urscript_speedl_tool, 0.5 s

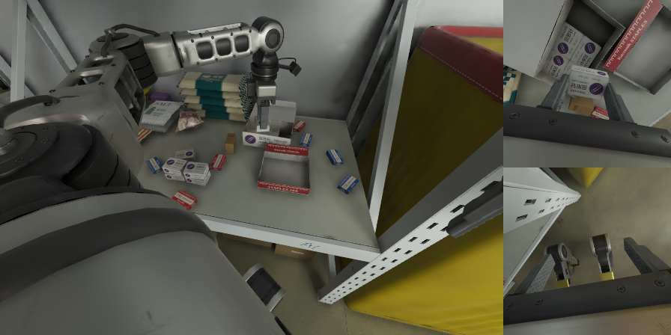R 271 192 55, 0 100 0, 69 0 -73, 110. L 31 303 499, -1 100 0, 9 0 -100, 55. Base. Head 47 46. Camera 920, 0 72 70, 100 0 0

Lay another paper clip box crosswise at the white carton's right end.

speedl(in_tool([0.000, 0.000, 0.000, 0.00, 0.00, 0.00]), a=5) # right
rq_move(0) # right
speedl(in_tool([0.139, -0.026, 0.009, -0.02, 0.00, 0.61]), a=5) # left
rq_move(135) # left
set_base([0.000, 0.000, 0.000])
set_head([0.00, 0.00])
